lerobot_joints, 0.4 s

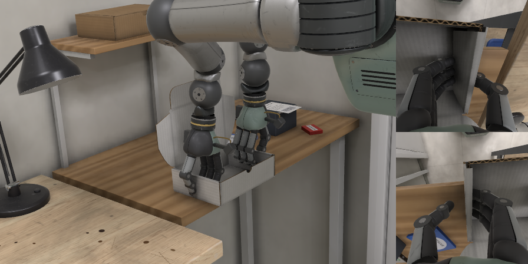R joints 88 33 -113 93 -64 -6 61, 541 -188 38, 5 0 -100, 2 100 0, 31, tips 0 -25 145, 23 24 147, 0 24 147, -23 24 146. L joints 88 0 -119 72 -69 2 72, 552 26 27, 5 14 -99, 3 99 14, 22, tips 0 19 144, 23 -21 146, 0 -20 146, -23 -20 146. Torso joints 876. Base. Camera -353 1012 616, 64 -70 -32, -75 -66 -6
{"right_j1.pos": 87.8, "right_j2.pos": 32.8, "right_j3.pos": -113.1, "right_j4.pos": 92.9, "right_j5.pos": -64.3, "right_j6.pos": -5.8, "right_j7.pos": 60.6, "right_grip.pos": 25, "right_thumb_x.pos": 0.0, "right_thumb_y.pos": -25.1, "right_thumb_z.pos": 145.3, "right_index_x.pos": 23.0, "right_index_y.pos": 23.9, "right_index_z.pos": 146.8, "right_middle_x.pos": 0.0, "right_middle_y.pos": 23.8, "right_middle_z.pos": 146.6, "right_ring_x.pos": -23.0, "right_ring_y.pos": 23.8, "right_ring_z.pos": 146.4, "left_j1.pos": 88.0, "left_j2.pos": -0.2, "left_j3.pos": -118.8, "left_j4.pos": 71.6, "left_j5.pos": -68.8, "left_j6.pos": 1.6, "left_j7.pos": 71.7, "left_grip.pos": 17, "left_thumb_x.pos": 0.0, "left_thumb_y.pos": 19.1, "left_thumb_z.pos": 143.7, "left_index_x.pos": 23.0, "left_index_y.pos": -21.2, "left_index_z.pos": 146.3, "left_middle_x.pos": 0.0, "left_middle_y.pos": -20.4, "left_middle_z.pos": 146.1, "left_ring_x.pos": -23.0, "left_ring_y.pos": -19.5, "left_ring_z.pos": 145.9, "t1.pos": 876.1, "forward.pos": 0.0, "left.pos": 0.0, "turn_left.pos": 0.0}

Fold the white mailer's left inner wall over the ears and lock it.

{"right_j1.pos": 87.7, "right_j2.pos": 31.8, "right_j3.pos": -113.0, "right_j4.pos": 89.4, "right_j5.pos": -64.2, "right_j6.pos": -4.4, "right_j7.pos": 58.4, "right_grip.pos": 23, "right_thumb_x.pos": 0.0, "right_thumb_y.pos": -25.0, "right_thumb_z.pos": 145.3, "right_index_x.pos": 23.0, "right_index_y.pos": 20.8, "right_index_z.pos": 146.8, "right_middle_x.pos": 0.0, "right_middle_y.pos": 21.9, "right_middle_z.pos": 146.0, "right_ring_x.pos": -23.0, "right_ring_y.pos": 21.8, "right_ring_z.pos": 145.9, "left_j1.pos": 87.6, "left_j2.pos": -1.9, "left_j3.pos": -119.4, "left_j4.pos": 66.9, "left_j5.pos": -68.7, "left_j6.pos": 3.2, "left_j7.pos": 69.1, "left_grip.pos": 4, "left_thumb_x.pos": 0.0, "left_thumb_y.pos": 2.9, "left_thumb_z.pos": 137.7, "left_index_x.pos": 23.0, "left_index_y.pos": -11.0, "left_index_z.pos": 143.5, "left_middle_x.pos": 0.0, "left_middle_y.pos": -10.2, "left_middle_z.pos": 143.1, "left_ring_x.pos": -23.0, "left_ring_y.pos": -8.2, "left_ring_z.pos": 142.9, "t1.pos": 876.1, "forward.pos": 0.0, "left.pos": 0.0, "turn_left.pos": 0.0}
